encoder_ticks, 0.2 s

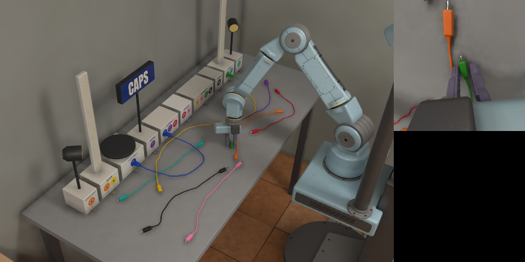R joints 10 42 29 115 -21 39 -115, 485 131 15, -14 19 -97, 79 62 1, 19. Torso joints 465. Base. Camera -167 1444 1286, 41 -65 -64, -84 -54 1
2158,2522,2376,3354,1812,2488,738,19,465,0,0,2048

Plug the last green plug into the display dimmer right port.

2158,2522,2377,3355,1812,2488,738,0,465,0,0,2048
